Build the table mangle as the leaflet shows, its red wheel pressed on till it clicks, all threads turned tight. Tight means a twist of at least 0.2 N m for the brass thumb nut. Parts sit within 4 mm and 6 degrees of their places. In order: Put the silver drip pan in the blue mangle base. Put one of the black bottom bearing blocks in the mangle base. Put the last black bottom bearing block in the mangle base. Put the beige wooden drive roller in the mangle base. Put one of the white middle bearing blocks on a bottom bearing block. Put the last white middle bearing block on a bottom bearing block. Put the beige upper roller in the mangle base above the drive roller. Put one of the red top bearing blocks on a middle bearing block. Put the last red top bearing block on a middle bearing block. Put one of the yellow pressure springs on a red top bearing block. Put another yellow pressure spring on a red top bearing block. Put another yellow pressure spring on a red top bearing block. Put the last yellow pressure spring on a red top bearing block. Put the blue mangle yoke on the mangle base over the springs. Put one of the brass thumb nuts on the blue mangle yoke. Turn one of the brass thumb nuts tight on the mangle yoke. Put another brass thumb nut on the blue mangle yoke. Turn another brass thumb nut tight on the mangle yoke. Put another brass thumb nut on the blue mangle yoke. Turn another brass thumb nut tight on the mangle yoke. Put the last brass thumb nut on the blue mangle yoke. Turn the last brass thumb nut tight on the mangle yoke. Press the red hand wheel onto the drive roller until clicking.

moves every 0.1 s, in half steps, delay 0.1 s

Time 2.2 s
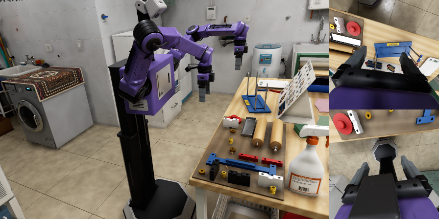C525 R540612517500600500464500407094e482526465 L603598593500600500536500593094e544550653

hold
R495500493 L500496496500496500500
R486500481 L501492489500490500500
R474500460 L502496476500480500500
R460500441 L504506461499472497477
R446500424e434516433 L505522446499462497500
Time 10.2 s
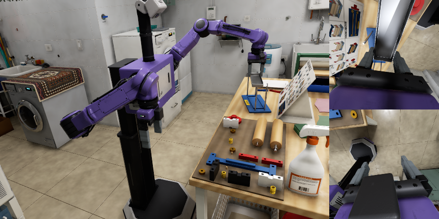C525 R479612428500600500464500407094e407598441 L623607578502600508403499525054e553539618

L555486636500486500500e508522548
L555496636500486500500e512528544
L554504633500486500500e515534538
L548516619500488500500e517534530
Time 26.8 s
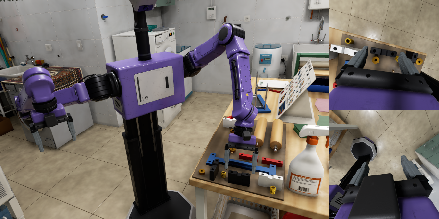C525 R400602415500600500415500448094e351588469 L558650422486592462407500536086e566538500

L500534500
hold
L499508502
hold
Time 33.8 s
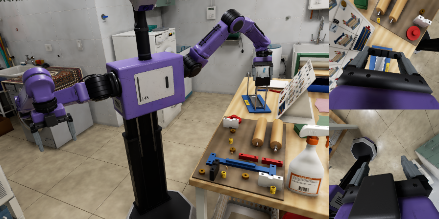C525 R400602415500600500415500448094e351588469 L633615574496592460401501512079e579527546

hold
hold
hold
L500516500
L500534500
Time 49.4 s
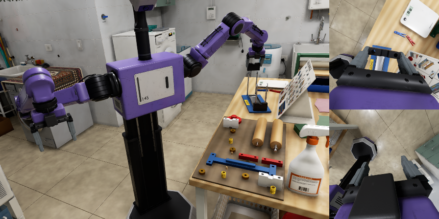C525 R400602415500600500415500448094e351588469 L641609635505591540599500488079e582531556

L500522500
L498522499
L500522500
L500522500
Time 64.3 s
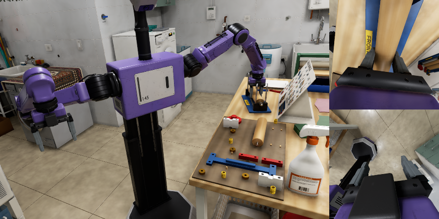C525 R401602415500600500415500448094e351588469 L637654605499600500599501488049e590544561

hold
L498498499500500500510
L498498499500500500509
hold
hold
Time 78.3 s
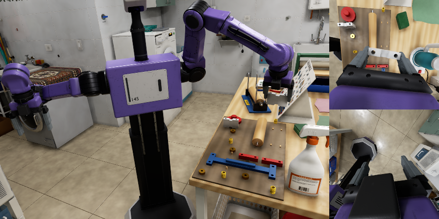C525 R367602440500600500403500477094e337588509 L611602478522592533583500445079e531514490

B500500557
R504498497 L503500504 B500500567
R503498499 B500500574
B500500578
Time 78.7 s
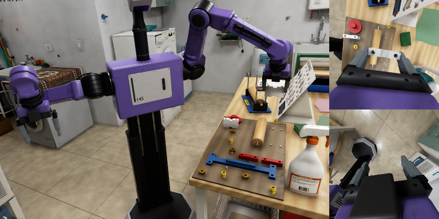C525 R385602425500600500408500460094e342588489 L618602504516592537592500460079e536514501

R502500501 L501500503 B500500579
B500500578
B500500575
B500500569
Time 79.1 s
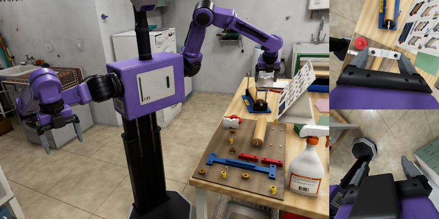C525 R411602409500600500419500441094e354588462 L620602540507592539598500481079e541514518

L498498499 B500500560
B500500549
L499498497 B500500537
R496500500 B500500524
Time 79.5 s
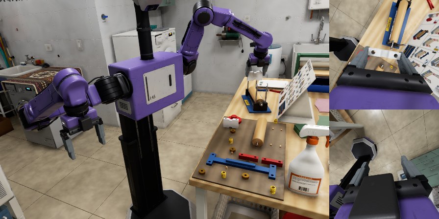C525 R431602402500600500430500428094e368588443 L617602565501592540600500498079e542514532

L500498496 B500500511
R496500500 L500498496502500501500
hold
hold
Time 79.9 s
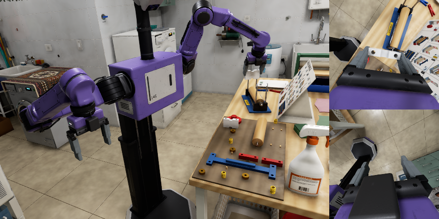C525 R435602401500600500433500426094e372588439 L616602570499592540600500501079e541514535

L500500500
hold
hold
hold
L505498516
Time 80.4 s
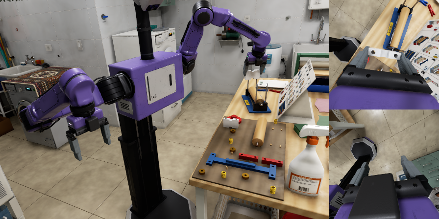C525 R435602401500600500432500426094e372588440 L616602569499591540600500501079e542514535

L515498536500502500500
L526496565500504500500
L535494588500506500500
L543492608500508500500
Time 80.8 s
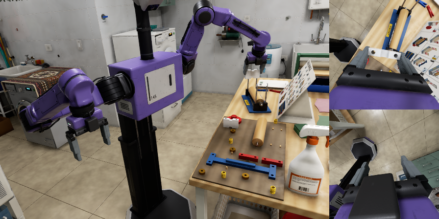C525 R435602401500600500432500426094e372588440 L617601573499591540600501500079e544514537

L548492623501508498500
L552492629501508498500
L552494632501508498500
L553496635501508498500e553516578
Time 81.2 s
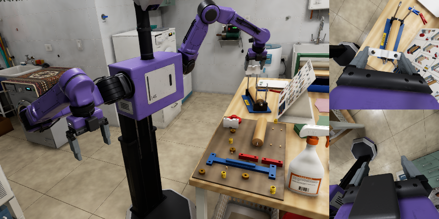C525 R435602401500600500432500426094e372588440 L624600591501592540600501496079e551514548

L552500637501508498500e552522579
L552504637501508498500e553528582
L552508632501508498500
L548514619501508498500
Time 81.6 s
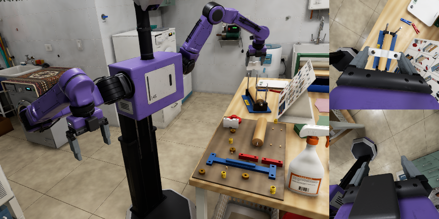C525 R435602401500600500432500426094e372588440 L632600612503592539600501492079e559517561

L539520599
L527526567501504498500
L516528541
L508522518
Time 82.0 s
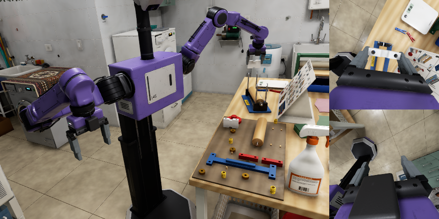C525 R435602402500600500432500426094e372588440 L639603629504592539599500489079e566523573

L503514506
L502506501
hold
hold
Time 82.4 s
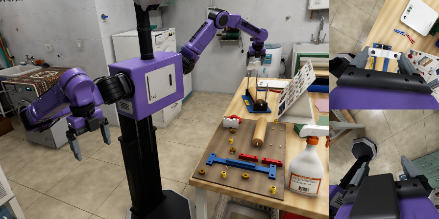C525 R435602401500600500432500426094e372588440 L640606632505592539599500488079e568524574

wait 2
L501504510502502501500
L504510521
L506518526
L505522524
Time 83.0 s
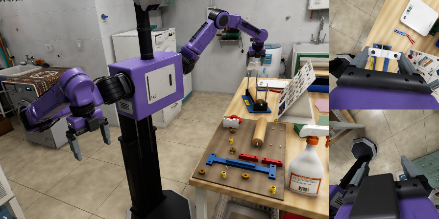C525 R435602401500600500432500426094e372588440 L640607633505592540599500487079e568525575

L504522514501500498500
L502522505
L500520500
L498520499
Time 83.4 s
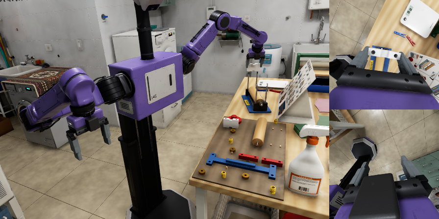C525 R435602402500600500432500426094e372588440 L641611636505591540599500487079e570527577

L500522500
L500524500
L500524500
L500520500
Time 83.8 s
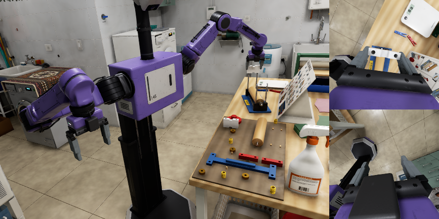C525 R435602401500600500432500426094e372588440 L641614636505591540599500487079e571528577

L498514499
hold
hold
hold
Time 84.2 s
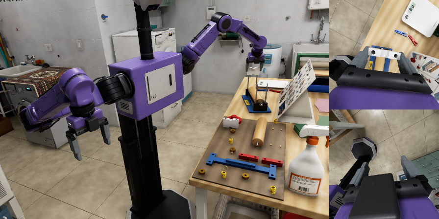C525 R435602401500600500432500426094e372588440 L641617636505591540599500487079e572529577

hold
L500514500
L500530500
L500556500
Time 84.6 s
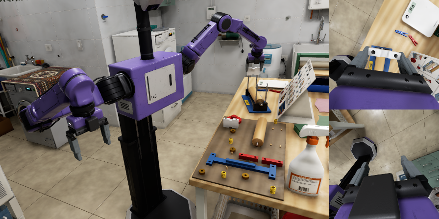C525 R435602401500600500432500426094e372588440 L641618636505591540599500487079e572529577

L500576500
L500594500
L500602500
L500592500
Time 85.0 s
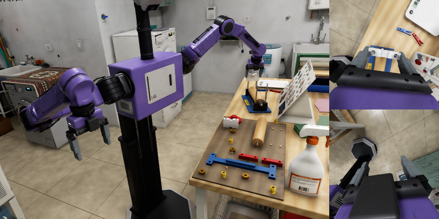C525 R435602401500600500432500426094e372588440 L641630636505591540599500487079e576534578

L500574500
L498550499
L498532499
hold
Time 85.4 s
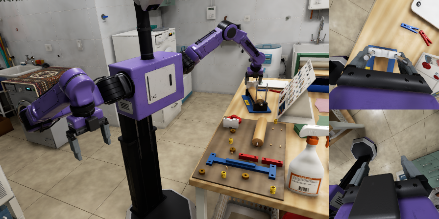C525 R435602401500600500432500426094e372588440 L641642636505591540599500487079e580541579

L500508500500500500510
L500504500
hold
hold
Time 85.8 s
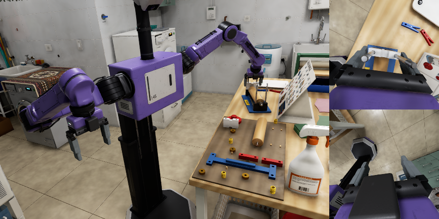C525 R435602401500600500432500426094e372588440 L641643636505591540599500487089e581542579

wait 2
L500482500
L500460500
L500430500
L498406499
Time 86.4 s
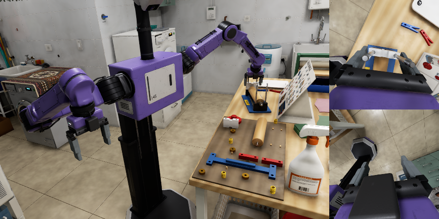C525 R435602401500600500432500426094e372588440 L641641636505591540599500487089e580541579

L498382499
L498368499e457442487
L496360495497500501500e453442490
L490364485492502502504
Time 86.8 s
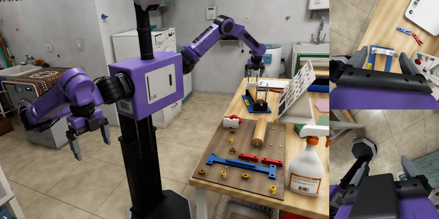C525 R435602401500600500432500426094e372588440 L641625635506591540599500487089e574532578

L472388455486504504500e442438481
L452418423479506504500e440438455
L434452392476508505500e441442428
L425474376474508506500e443450413
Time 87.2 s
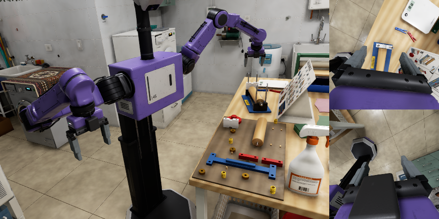C525 R435602402500600500432500426094e372588440 L638606630505594535599500486093e566523575

L420492368471508507500e444458416
L420502368471508507500e446466417
L419510370470506509500e446474420
L419516370470508509500e448482421
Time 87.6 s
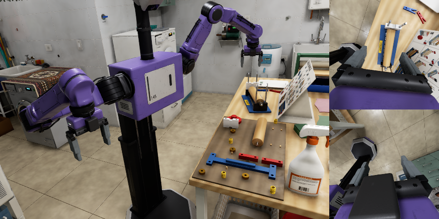C525 R435602401500600500432500426094e372588440 L626603610505598521598499481093e556515561

L419520370470508509500e447486427
L419524370470508509500e448492430
L419526370470508509500e448496432
L419530370470508509500e449498440
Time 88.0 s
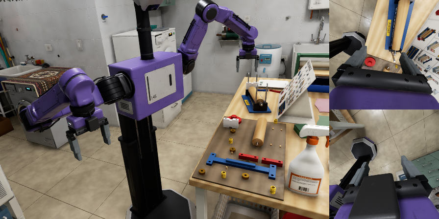C525 R435602401500600500432500426094e372588440 L614605590502600506597499477093e548512549

L419532370470508509500e448494457
L420536373472508509500e447490475
L420538373472508509500e450488491
L421542376471508511500e456488501
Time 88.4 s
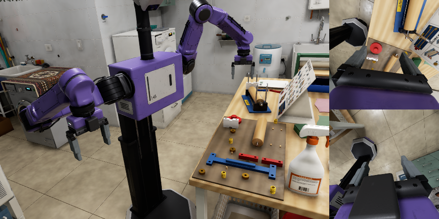C525 R435602401500600500432500426094e372588440 L601610569498600490596499473093e539511540

L421546376471508511500e465490506
L421550378471508511500e478492511
L424558382471508511500e496494516
L427568388474508510500e519498520
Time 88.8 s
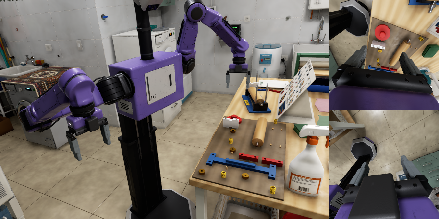C525 R435602401500600500432500426094e372588440 L589616550493597476595500469093e533510540

L440588407476506510500e553506520
L454606431483504506500e586520518
L472610459e605530517
L486604481e604536515
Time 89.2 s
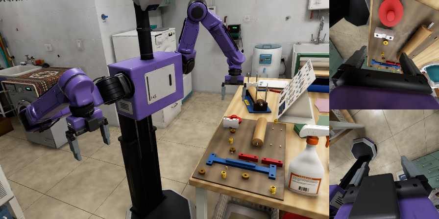C525 R434602401500600500432500426094e372588440 L580629534487592464594500465093e539510543

L493582492497500501500e584536513
L497560498e563530510
L497536501
L497520501
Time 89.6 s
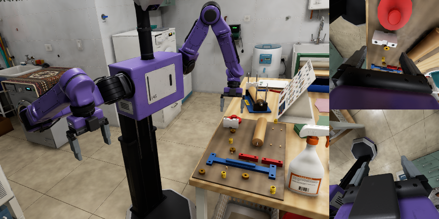C525 R435602401500600500432500426094e372588440 L578643531486591462594500465093e553516545

hold
hold
L500502500
hold
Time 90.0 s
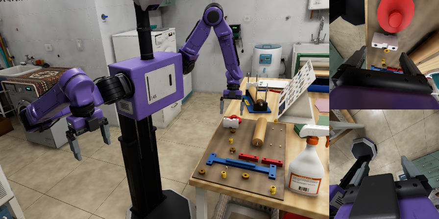C525 R435602401500600500432500426094e372588440 L578646531486591462594500465093e556517545

hold
L500518500
L502538501
L502554501
L502556501
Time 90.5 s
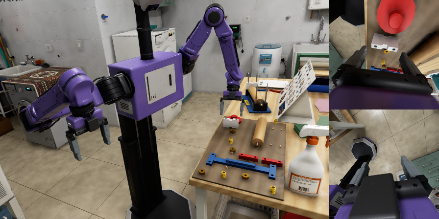C525 R434602401500600500432500426094e372588440 L578648531486591462594500465093e558519546

L500546500e544534506
L500532500
L500518500
hold
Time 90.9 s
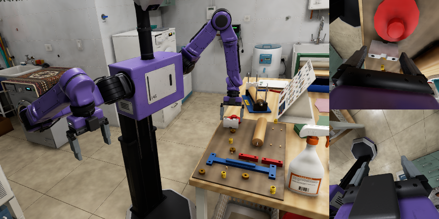C525 R435602401500600500432500426094e372588440 L578656531486591462594500465093e566524548

hold
L500500500500498500477
hold
hold
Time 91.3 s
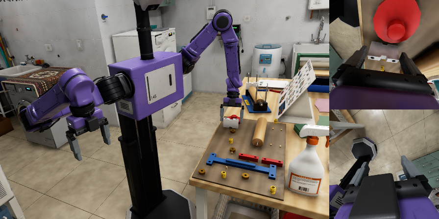C525 R435602401500600500432500426094e372588440 L578657531486591462594500465082e567525548

hold
hold
hold
L501484503
L506464506
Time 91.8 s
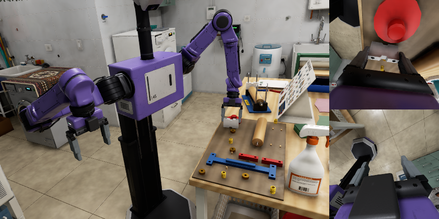C525 R435602401500600500432500426094e372588440 L578657531486591462594500466079e567525548

L521442516500498500500
L539426529500494500500
L558416544500492500500e445464492
L573410554499490502500e452470496
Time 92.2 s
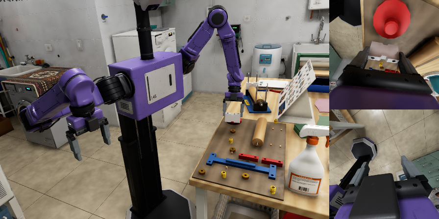C525 R435602401500600500432500426094e372588440 L581648534487591461595500467079e561520547

L582410562501490503500e463478500
L587410567502488501500e476484510
L590412568502488501500e489488516
L592414569500488500500e499494522
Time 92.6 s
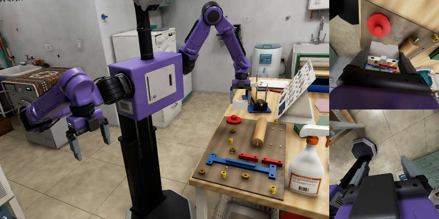C525 R435602401500600500432500426094e372588440 L594634544489591461596500473079e554516547

L594418570500490500500e509498528
L594420573500490500500e515502531
L594422573501490498500e521506537
L594424573501488498500e526510540
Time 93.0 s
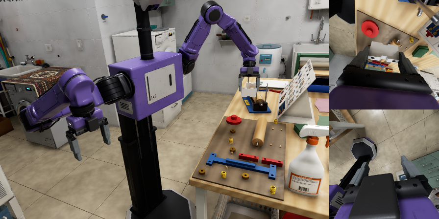C525 R435602401500600500432500426094e372588440 L609620555491591460598500479079e555515551

L597428572501488498500e532514545
L597432572500488500500e539520549
L590446568500490500500e542524548
L577460559500492500500e539526545
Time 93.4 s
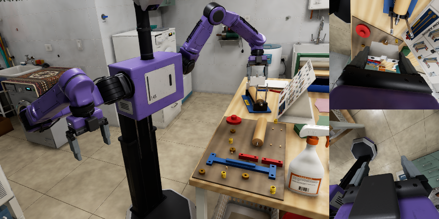C525 R435602401500600500432500426094e372588440 L624609566494591460599500485079e559517558

L555484545e533524532
L535502528
L516512513
L507510504
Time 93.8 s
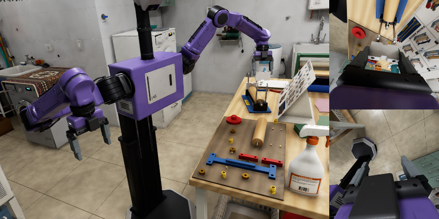C525 R435602401500600500432500426094e372588440 L633606574495591460599500488079e565521564

L503506499
hold
hold
hold
hold
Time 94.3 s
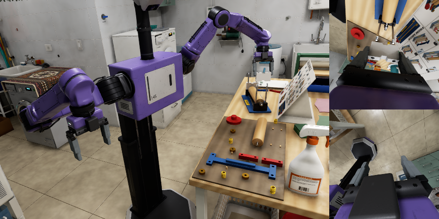C525 R435602401500600500432500426094e372588440 L633608574495591460599500488079e566522565

L499508502
L499516502
L499522502
L499522502
L499522502
